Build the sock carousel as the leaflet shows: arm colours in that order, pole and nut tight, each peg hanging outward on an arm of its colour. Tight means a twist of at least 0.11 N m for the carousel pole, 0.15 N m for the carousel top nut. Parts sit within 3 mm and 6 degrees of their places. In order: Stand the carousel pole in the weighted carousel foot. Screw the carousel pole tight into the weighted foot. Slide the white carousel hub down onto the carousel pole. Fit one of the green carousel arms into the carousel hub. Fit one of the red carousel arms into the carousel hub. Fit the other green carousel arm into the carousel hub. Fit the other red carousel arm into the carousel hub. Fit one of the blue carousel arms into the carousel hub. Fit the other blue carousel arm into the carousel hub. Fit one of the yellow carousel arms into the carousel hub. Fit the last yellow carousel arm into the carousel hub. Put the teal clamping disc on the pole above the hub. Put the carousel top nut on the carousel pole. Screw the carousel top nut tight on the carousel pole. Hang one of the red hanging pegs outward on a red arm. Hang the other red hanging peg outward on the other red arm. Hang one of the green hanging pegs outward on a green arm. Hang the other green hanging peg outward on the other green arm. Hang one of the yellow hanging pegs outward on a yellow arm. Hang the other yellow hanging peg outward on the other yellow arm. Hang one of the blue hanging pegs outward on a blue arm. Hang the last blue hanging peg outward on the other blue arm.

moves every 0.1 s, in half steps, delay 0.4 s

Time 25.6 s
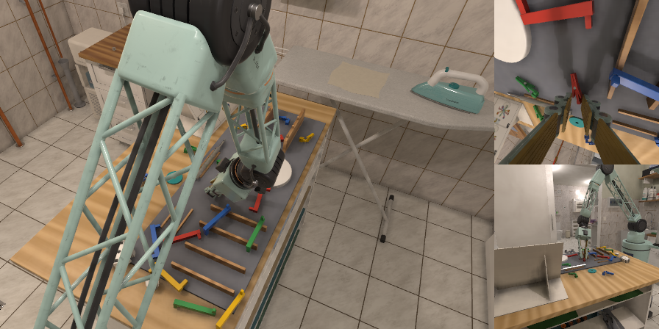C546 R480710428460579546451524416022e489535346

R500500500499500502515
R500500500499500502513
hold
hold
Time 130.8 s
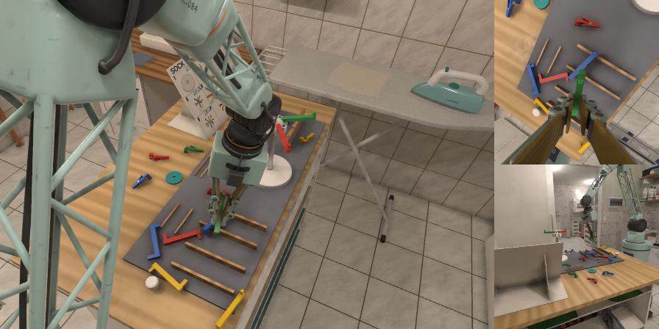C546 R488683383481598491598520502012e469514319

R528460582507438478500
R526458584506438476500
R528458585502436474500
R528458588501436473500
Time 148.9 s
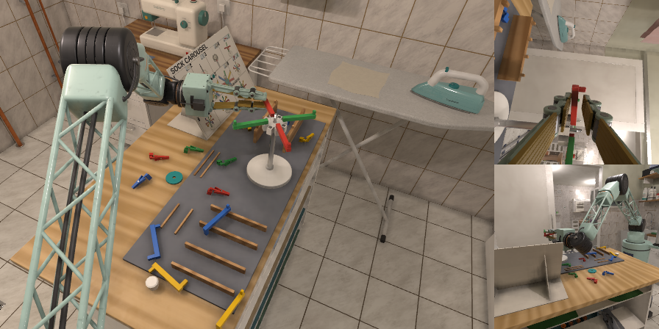C546 R514662480599500489499400497025e433585400

R427526484505500516500
R419540460507502531500
R437556438509504545500
R448562417510508556500
R447566408511510567500
R454558406511512571500
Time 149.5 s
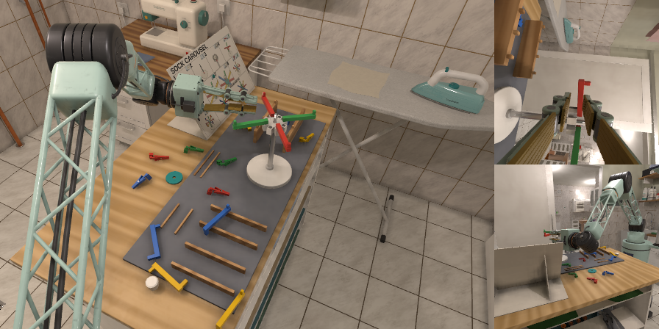C546 R504666477599508490507400494029e428583398

R457550406511512574500
R468542407512516575500
R481532404514518577500
R490526401517524573500
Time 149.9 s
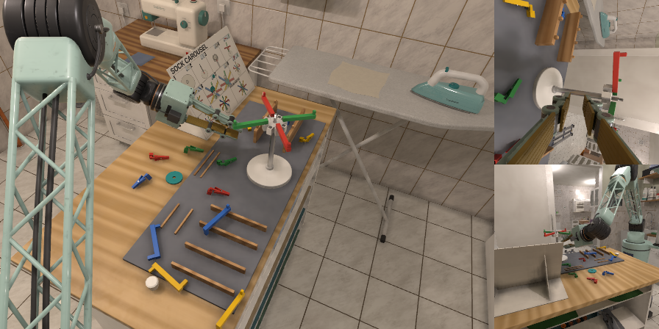C546 R492680459589544489543411486029e425564386

R498520395517530569500
R504520394519534563500
R506518391519538557500
R503514391516538551500
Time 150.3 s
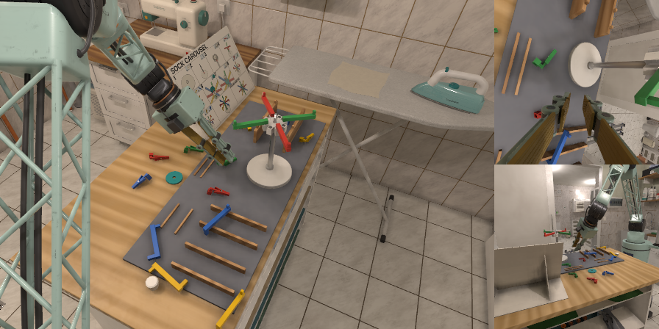C546 R486689439558581489577442474029e435541366

R500514399514534544500
R496524424508524532500
R497538452504514518500
R497532478500506510500
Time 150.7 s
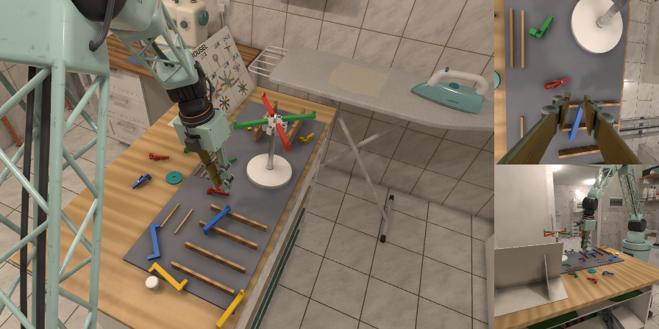C546 R486693415519598494583480448029e453525345

hold
hold
hold
R500520500
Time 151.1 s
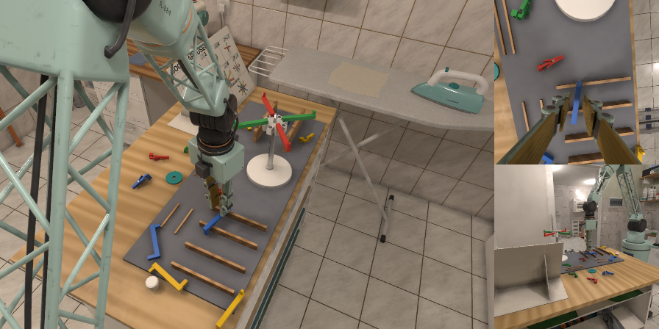C546 R486700401501600500576499435029e463520334

R498540499
R499544502
R498532499
R500516500
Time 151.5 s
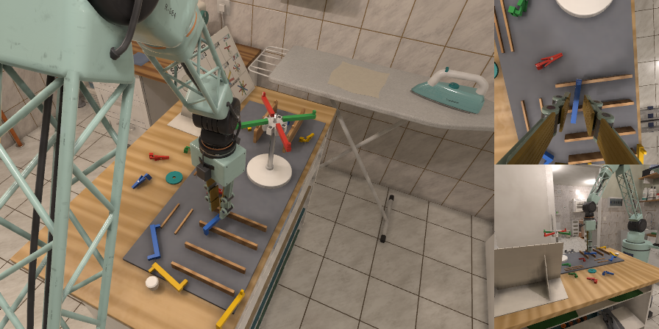C546 R486700401499600499576500435029e464521334

hold
hold
hold
R500502500500500500471
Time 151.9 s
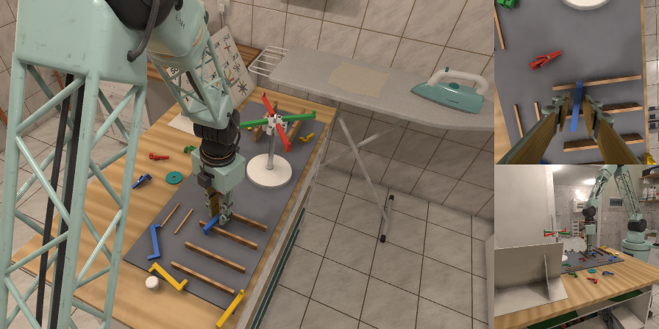C546 R485709401499600499576500435029e466525341

hold
R500500500
hold
hold
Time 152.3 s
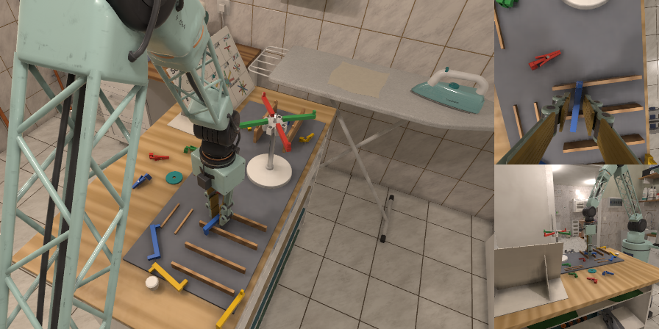C546 R485709401499600499576500435029e466525341

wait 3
R505458509
R513418520503498500500
R524396531504498498500
R536404551505498496500
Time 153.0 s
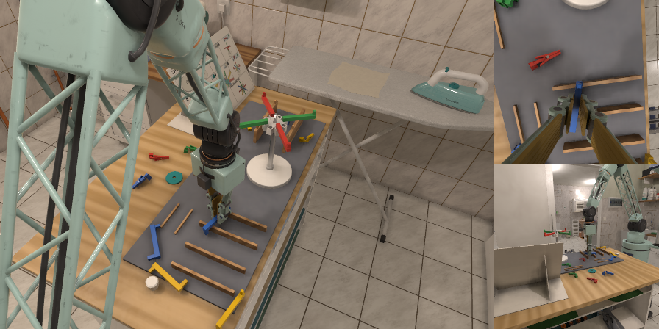C546 R485709401499600499576500435012e466525341

R543400561504498498500
R547396570507496498500
R551394572507496498500
R552396576505496496500
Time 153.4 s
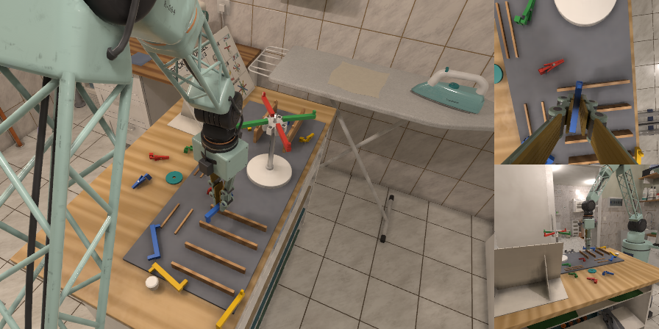C546 R488695405500600502577501436012e464519332

R556400578502496497500
R559406584502496497500
R563418589501494498500
R566426594501494498500
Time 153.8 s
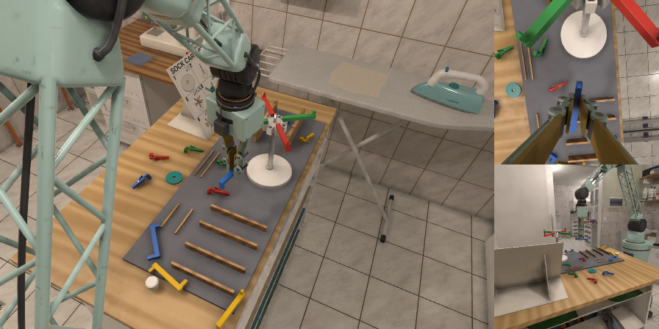C546 R497675417501600505578502438012e464516326

R570444599498494499500
R570460599497494500500
R567482597494494501500
R563494589497492500500
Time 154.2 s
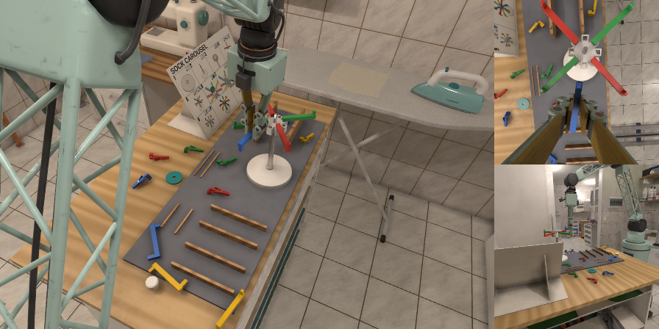C546 R510651436501600505581502441012e468520331

R559508584498494499500
R554518577500494500500
R539546558500496500500
R526570535501498498500
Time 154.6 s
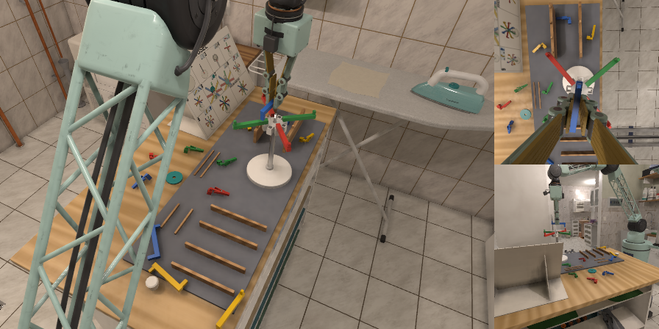C546 R525641457499600500583501445012e479535350

R512558517
hold
R499500502
hold
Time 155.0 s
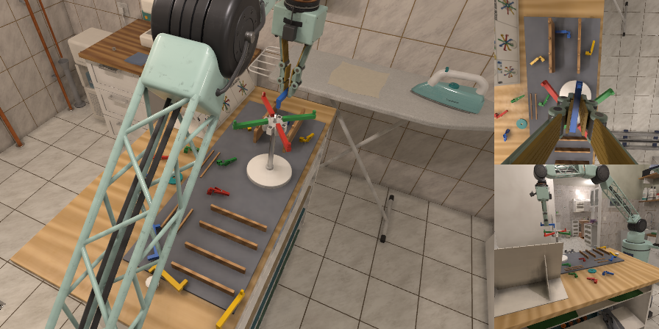C546 R535643471498600498585500448012e488554367

hold
hold
hold
R500504503498500499500
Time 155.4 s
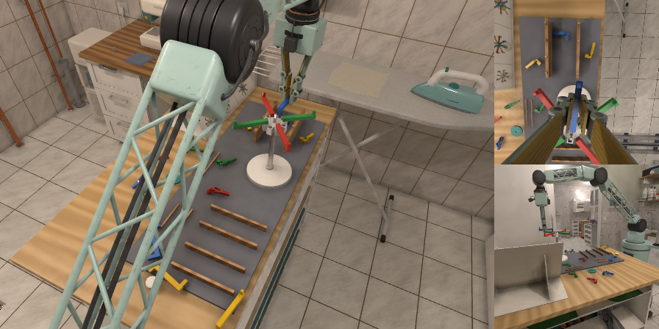C546 R537652474499600498586500448012e489556369

R500508503498500496500
R499512502
R500510500
R501508498
R500510500
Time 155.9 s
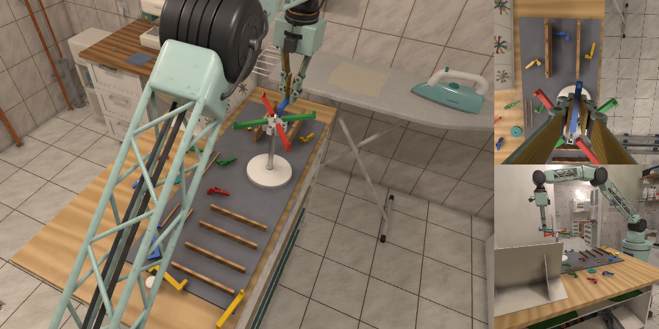C546 R537652475499600498586500448012e489556369

R500510500
R500512500
R502512501
R502510501
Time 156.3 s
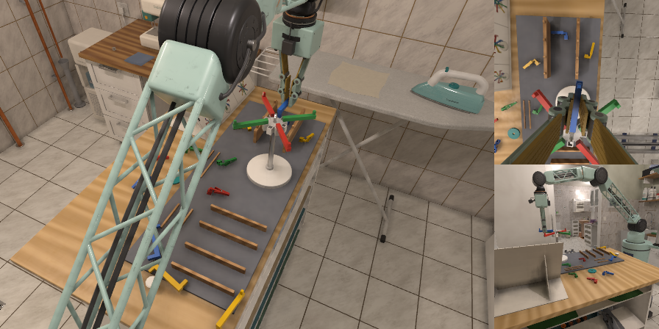C546 R537655475501600497586498448012e488557370

R500510500
R500512500
R500510500
R502508501
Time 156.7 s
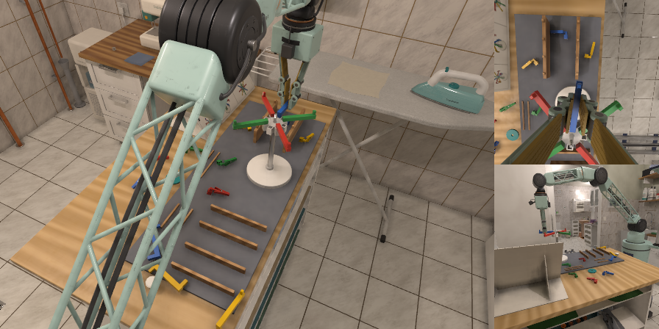C546 R537657475501600498586498448012e489557370

hold
hold
R500500500500500500500
hold
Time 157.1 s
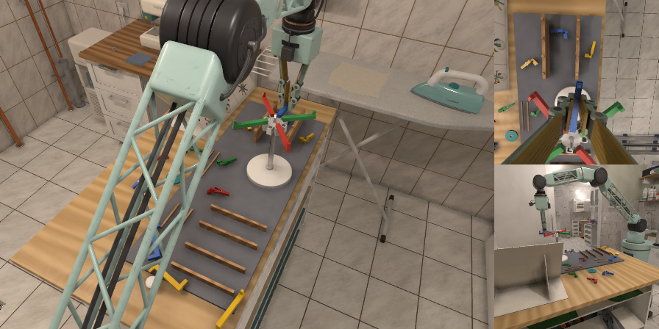C546 R537659475501600497586498448012e489558370

hold
hold
R500500500500500500514
R500500500500500500513
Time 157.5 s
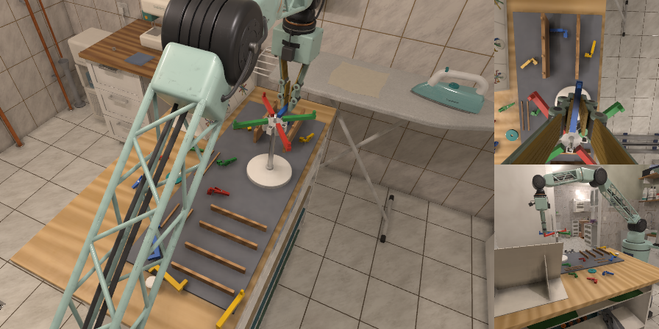C546 R537659475500600497586498448012e489558371

hold
hold
hold
hold
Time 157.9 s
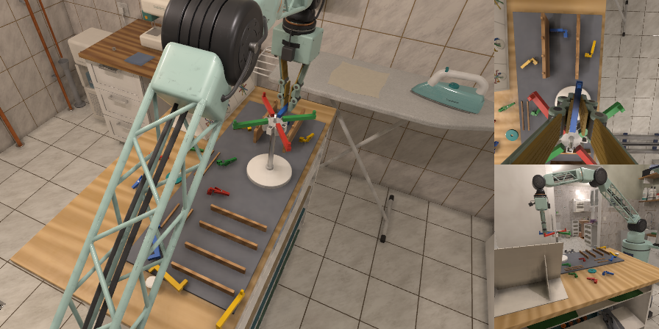C546 R537659475500600497586498448012e489558371

R497468498501498498504
R489440491
R465440470497496500500
R444466452493492499500
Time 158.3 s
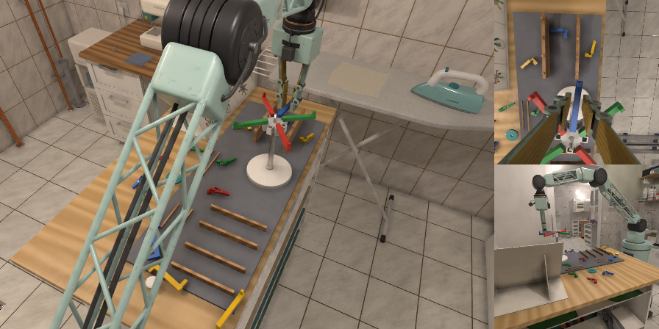C546 R537659475500600497586498448025e489558371

R419478432490488500500
R402478414487484500500
R397486408484482501500
R397494408484482501500
